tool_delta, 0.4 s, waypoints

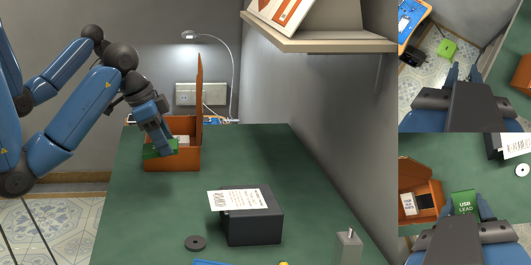R -72 408 878, 41 91 8, 4 7 -100, 53. L -216 422 1416, 57 78 26, 41 1 -91, 30. Base. Camera 542, 1 40 92, 100 -1 0

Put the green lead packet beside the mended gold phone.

R489392514495496501498 L500500501500499500500 B500500500
